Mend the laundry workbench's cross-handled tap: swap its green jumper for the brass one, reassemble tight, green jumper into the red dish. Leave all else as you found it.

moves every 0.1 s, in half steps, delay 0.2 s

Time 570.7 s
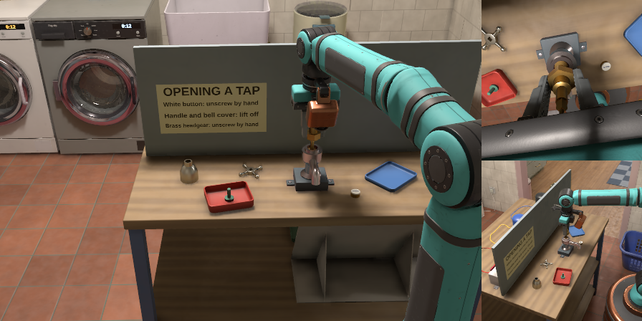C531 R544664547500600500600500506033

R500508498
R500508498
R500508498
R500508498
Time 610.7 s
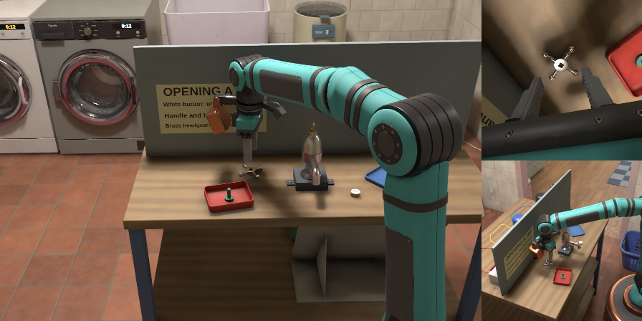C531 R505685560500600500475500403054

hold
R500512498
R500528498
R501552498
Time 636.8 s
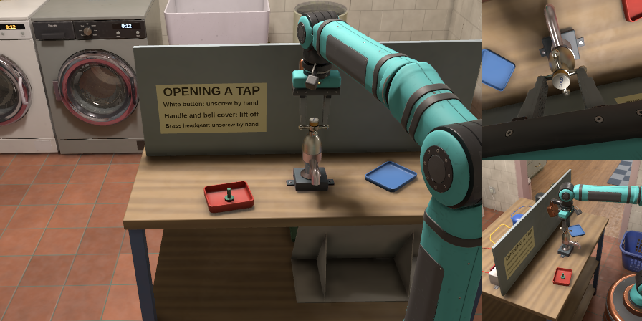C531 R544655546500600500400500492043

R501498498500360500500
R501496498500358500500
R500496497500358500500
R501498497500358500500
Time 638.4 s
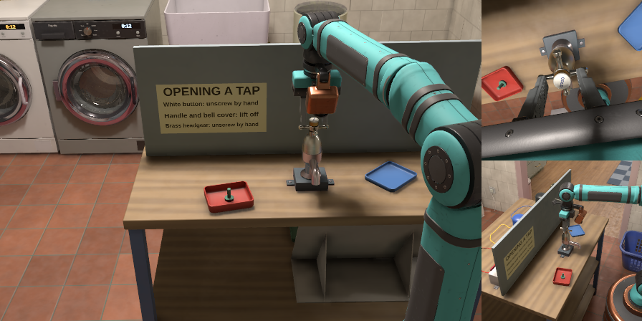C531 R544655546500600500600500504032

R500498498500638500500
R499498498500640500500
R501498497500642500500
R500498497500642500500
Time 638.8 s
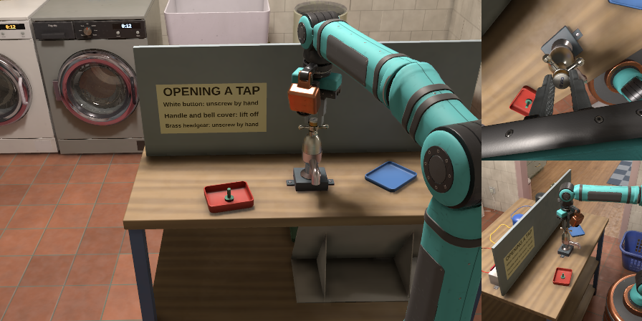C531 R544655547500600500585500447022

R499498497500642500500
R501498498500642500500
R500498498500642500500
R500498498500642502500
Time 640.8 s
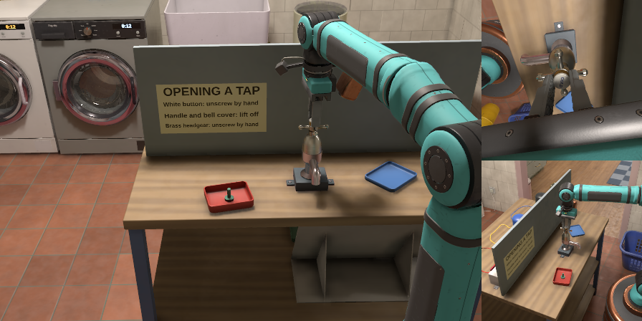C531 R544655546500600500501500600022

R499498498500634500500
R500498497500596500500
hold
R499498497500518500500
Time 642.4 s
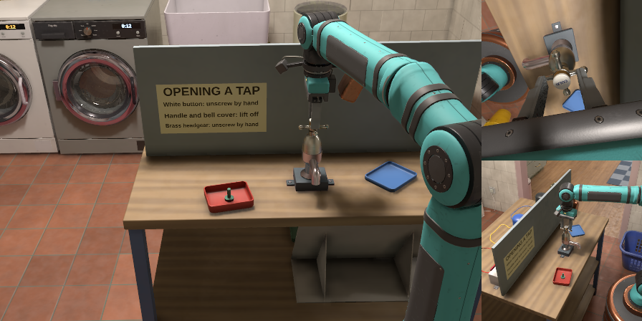C531 R544655547500600500492500600042

R501498498500358500500
R501498498500358500500
R500498497500358500500
R501498497500358500500
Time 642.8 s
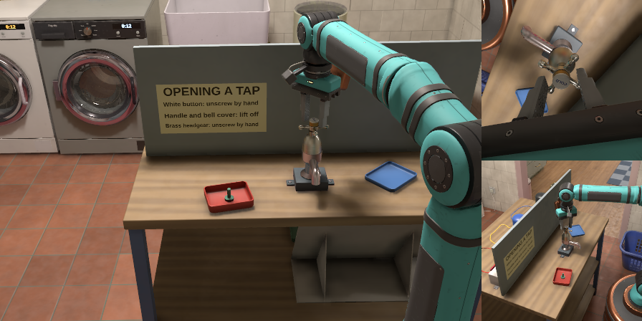C531 R544655547500600500421500561042

R501498497500358500500
R502498498500358502500
R500498498500358502500
R501498498500358500500
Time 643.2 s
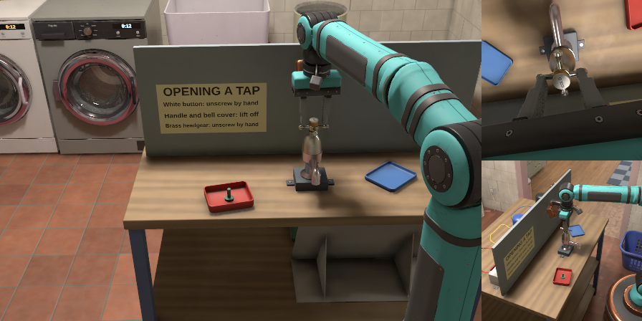C531 R544655546500600500402500482042

R501498498500358500500
R501498498500358500500
R500496497500358500500
R499496498500360500500
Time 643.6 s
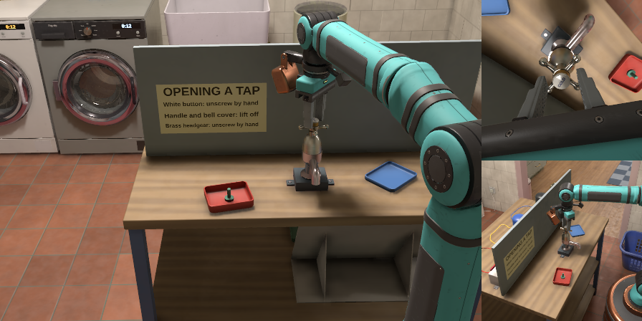C531 R544655546500600500447500415042

R500498498500360500500
R500498498500358500500
R500498498500358500500
R501498498500358500500
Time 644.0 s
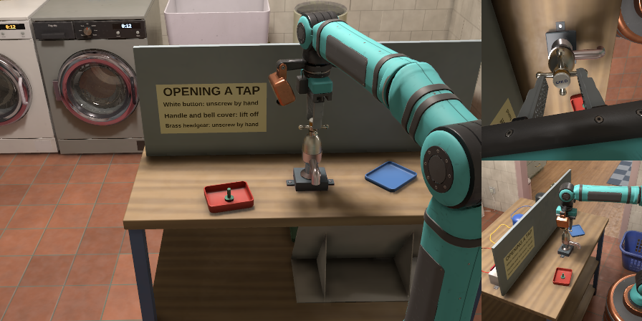C531 R544655547500600500527500404042

R501498498500358500500
R501498499500358500500
R501498497500366500500
R501498497499404498500
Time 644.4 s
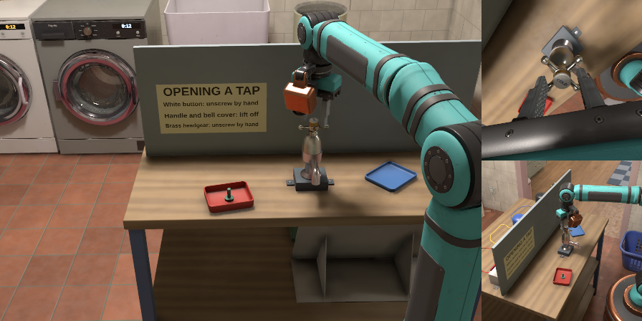C531 R544655547500600501589500455042

R500498498500456498471
R500498498500528500500
R500498498500586500500
R500498498500624500500
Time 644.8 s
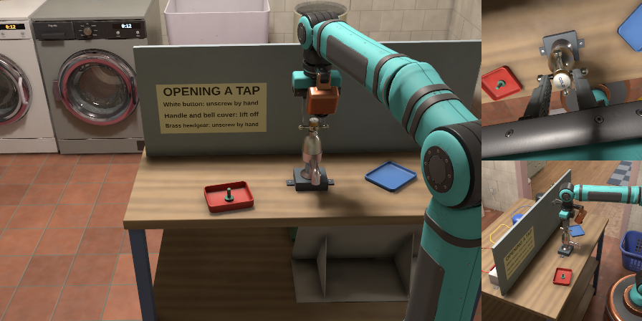C531 R544655547500600500600500503023

R500498498500638500500
R499498498500642500500
R501498497500642500500
R500498497501642501500
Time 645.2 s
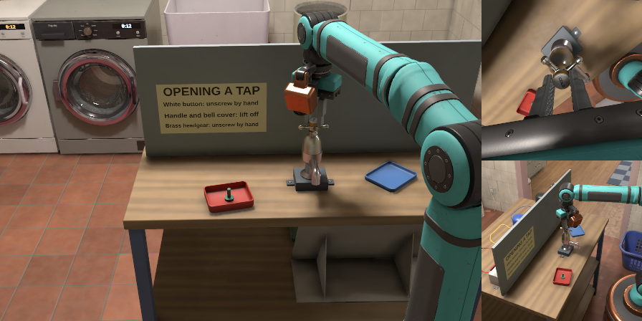C531 R544655547500600500579500439023

R499498497500642500500
R499498497500642500500
R500498498500642500500
R500498498500642500500
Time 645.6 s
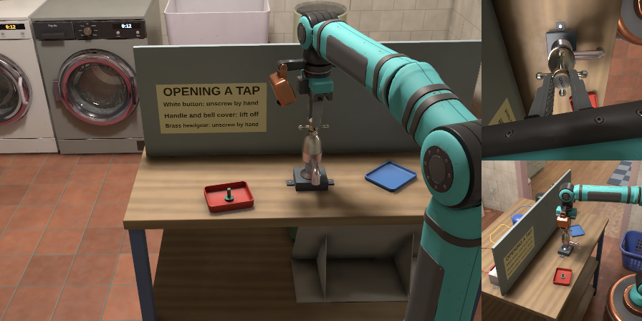C531 R544655546500600500518500402023

R500498498500642500500
R499498498500642500500
R499498498501642502500
R500498497502642501500
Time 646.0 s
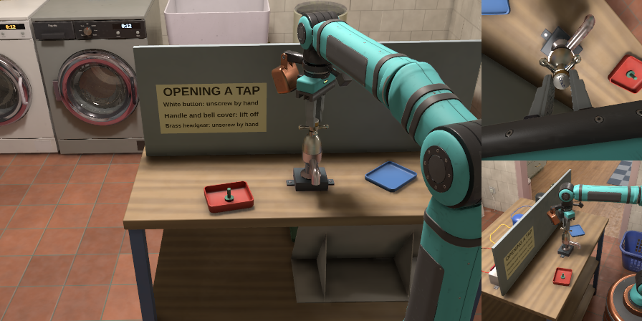C531 R544655546500600500439500420023

R499498497500642500500
R501498498500642500500
R500498498500642500500
R500498498500642500500
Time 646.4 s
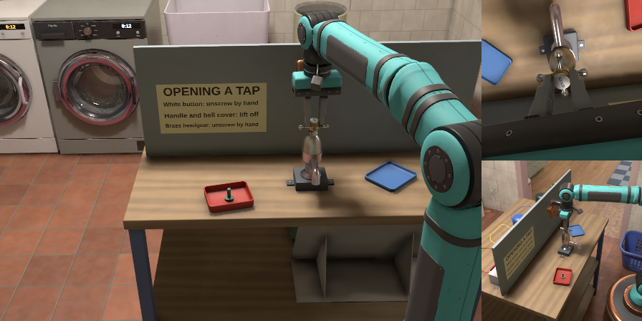C531 R544655546500600500400500502023

R499498498500642500500
R499498498500642500500
R500498497500642500500
R501498498500642500500
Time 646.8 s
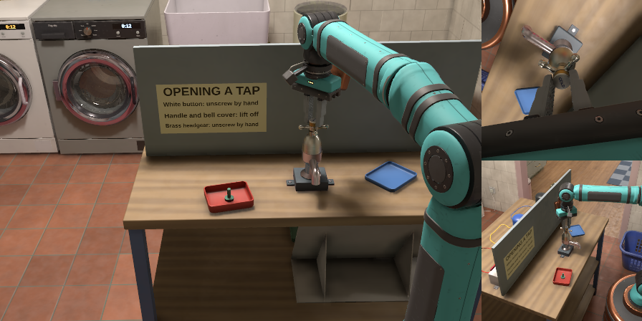C531 R544655546500600500434500575023

R501498498500642500500
R500498498500642500500
R500498498500642500500
R500498498500642500500
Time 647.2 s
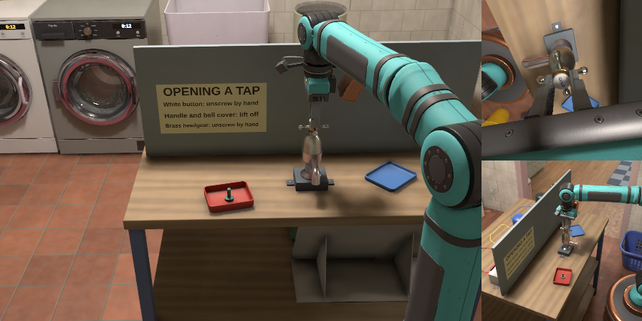C531 R544655546500600500511500599023

R499498498500634500500
R500498497500596500500
hold
hold
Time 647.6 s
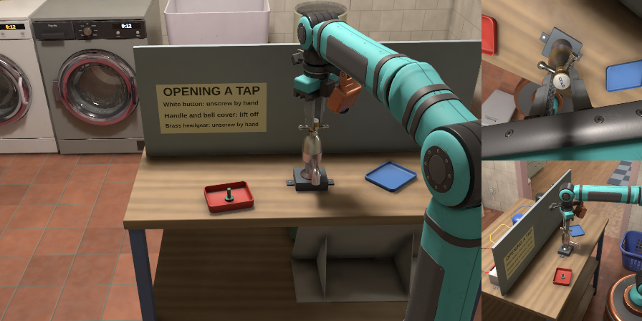C531 R544655547500600500579500561023

hold
hold
hold
R499498497500454500520
R499498497500408500500
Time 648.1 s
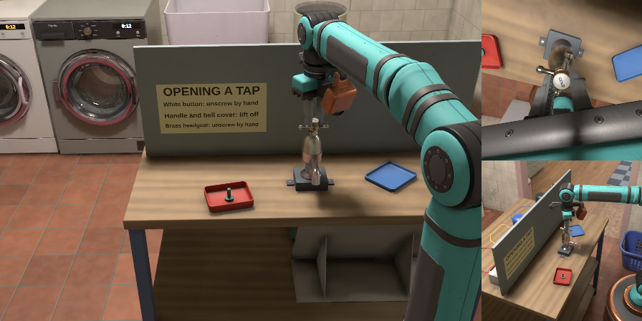C531 R544655547500600500587500549023

R501498498500374500500
R501498499500362500500
R502498499500358500500
R499498498500358500500
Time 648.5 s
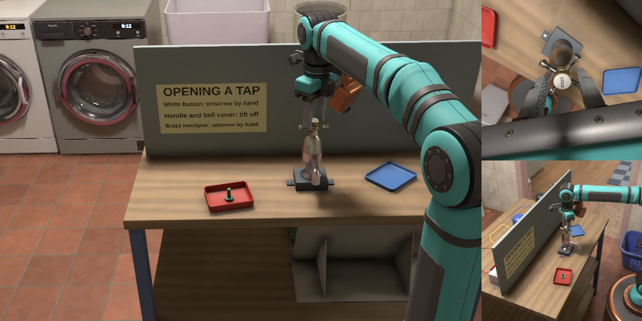C531 R544655546500600500560500580043

R500498498502358500500
R500496498502358500500
R500496498502358500500
R501498498500358500500
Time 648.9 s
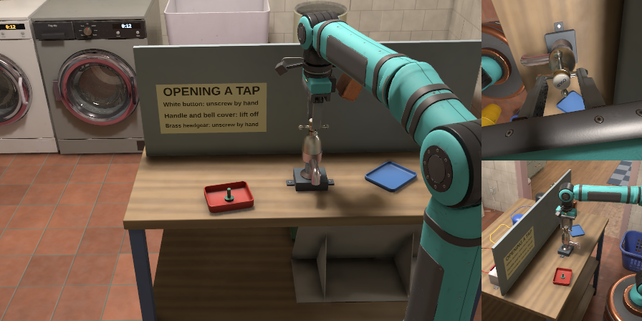C531 R544655547500600500482500598043

R501498498500358500500
R500498497500358500500
R501498497500358500500
R501498497500358500500
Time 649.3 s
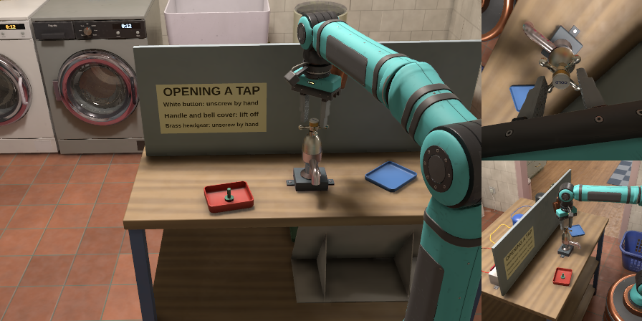C531 R544655547500600500421500561043

R502498498500360500500
R500498498500360502500
R501498498501358502500
R501498498502358501500
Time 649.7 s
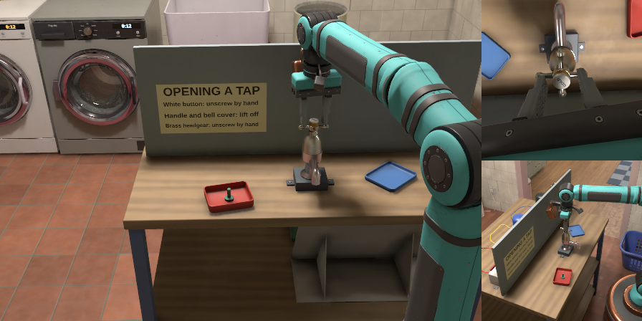C531 R544655547501600500404500472043

R500496497500358500500
R500496497500358500500
R499498498500358500500
R501498498500358500500
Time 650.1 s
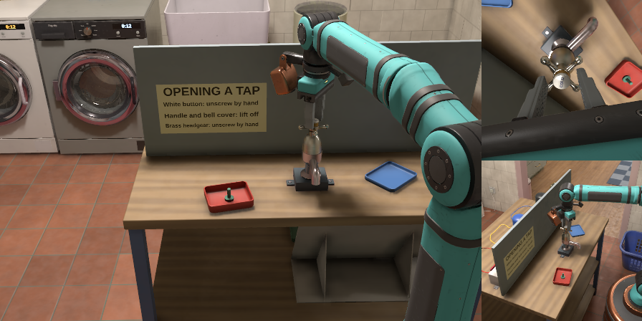C531 R544655546500600500456500410043

R502498498500358500500
R500498498500358500500
R501498498500358500500
R501498498500358500500
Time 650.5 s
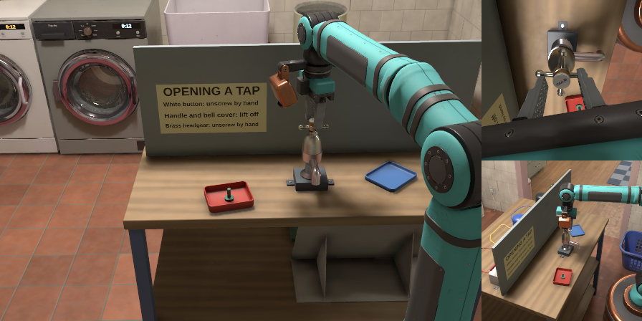C531 R544655546500600500537500407043

R501498499500358500500
R499498498500366500500
R499498498499404498500
hold
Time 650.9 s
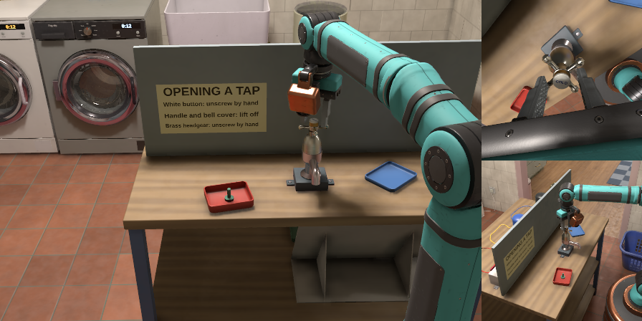C531 R544655546499600500594501465043

hold
hold
hold
hold
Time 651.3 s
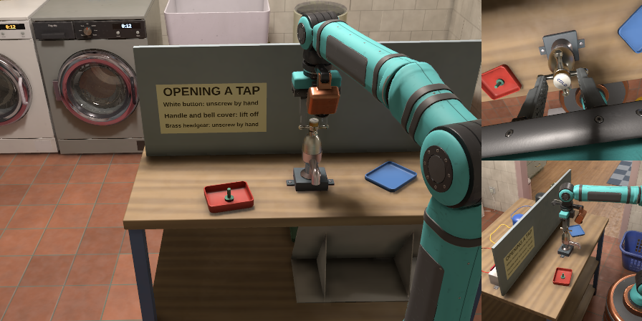C531 R544655547500600500600500506043

R500498498502520500471
R500498498502540500500
R500498498500562500500
R500498498500576500500
R500498498500586502500
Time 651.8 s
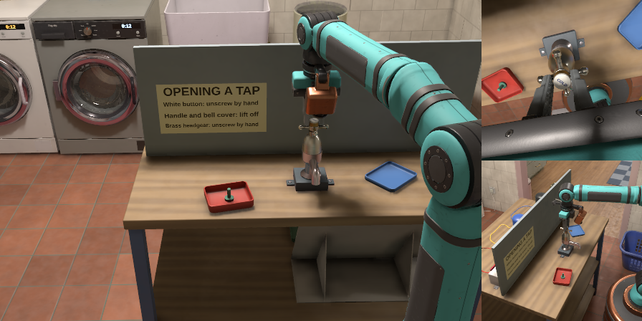C531 R544655547500600500600500497023

R500498498500588502500
R499498498500588500500
R501498497500588500500
R500498497501590502500
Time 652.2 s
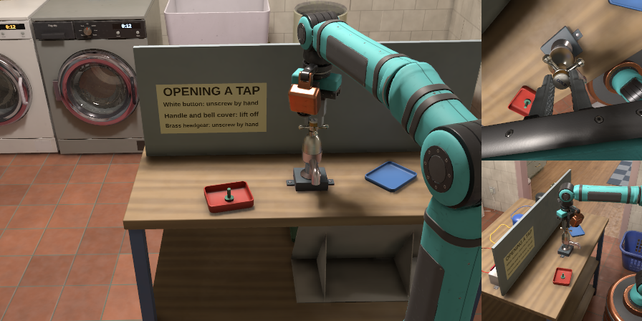C531 R544655547500600500588500452023

R500498497501590501500
R500498497500590500500
R499498497500588500500
R499498497500588500500
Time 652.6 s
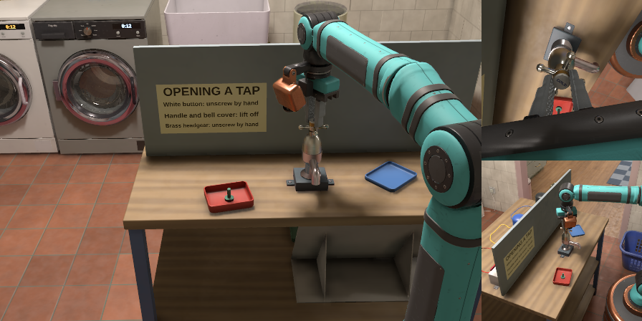C531 R544655547500600500552500414023

R499498498502588501500
R500498498500590500500
R500498498500590500500
R500498498500588500500
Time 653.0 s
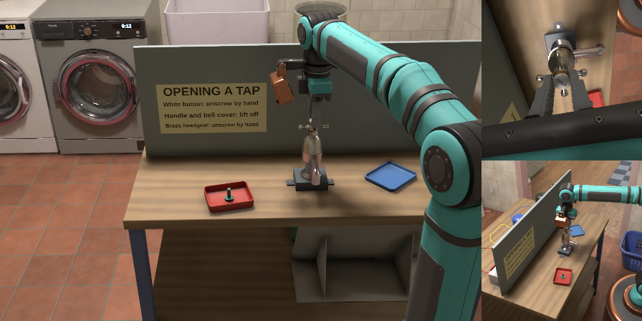C531 R544655546500600500502500400023

R500498498500584500500
R499498498500570500500
R499498498500552500500
R499498498500538500500
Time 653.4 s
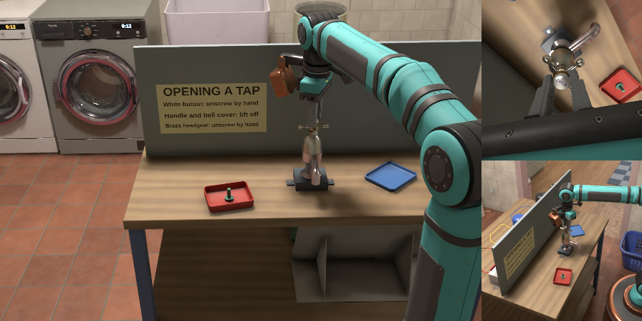C531 R544655546500600500458500409023

R499498498500530500500
R499498499500528500500
R499498499500532500500
R499498499500548500500
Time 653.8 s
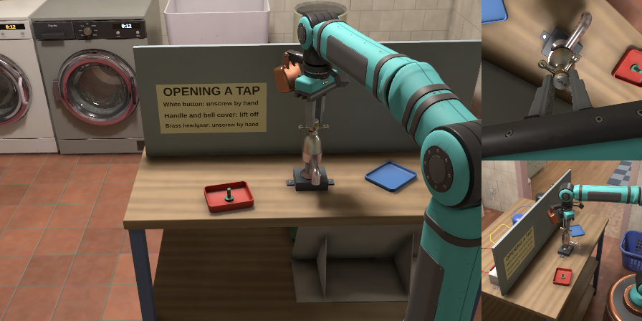C531 R544655546500600500432500427023

R500498497500568500500
R500498497500580500500
R501498498500586500500
R501498498500588500500
